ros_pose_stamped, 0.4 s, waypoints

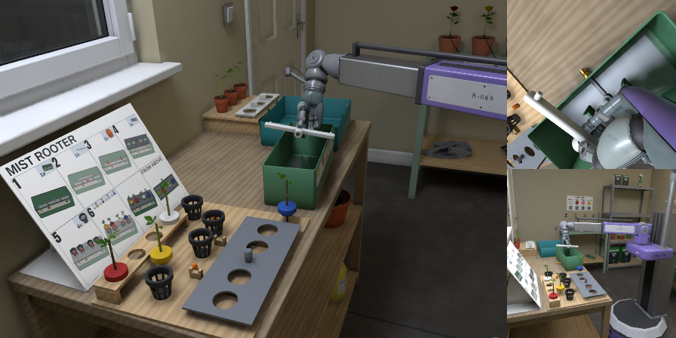R 694 -119 159, -13 97 -18, 17 -16 -97, 10, tips 15 37 121, 23 61 123, 6 62 122, -8 28 65, -17 31 57. Camera 338 1007 616, 37 -82 -44, -92 -39 -5
pose: {position: {x: 0.6945, y: -0.1187, z: 0.1593}, orientation: {x: -0.762, y: -0.107, z: -0.002, w: 0.639}}
gripper: {position: 0.0096}
thumb: {thumb_x: 0.0151, thumb_y: 0.0369, thumb_z: 0.1211}
index: {index_x: 0.0231, index_y: 0.0613, index_z: 0.1226}
middle: {middle_x: 0.0060, middle_y: 0.0617, middle_z: 0.1222}
ring: {ring_x: -0.0079, ring_y: 0.0277, ring_z: 0.0649}
little: {little_x: -0.0171, little_y: 0.0310, little_z: 0.0566}

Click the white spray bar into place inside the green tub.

pose: {position: {x: 0.6924, y: -0.1170, z: 0.1783}, orientation: {x: -0.801, y: -0.227, z: -0.028, w: 0.553}}
gripper: {position: 0.0000}
thumb: {thumb_x: 0.0165, thumb_y: 0.0479, thumb_z: 0.1164}
index: {index_x: 0.0223, index_y: 0.0558, index_z: 0.1214}
middle: {middle_x: 0.0054, middle_y: 0.0571, middle_z: 0.1208}
ring: {ring_x: -0.0080, ring_y: 0.0278, ring_z: 0.0638}
little: {little_x: -0.0168, little_y: 0.0310, little_z: 0.0569}
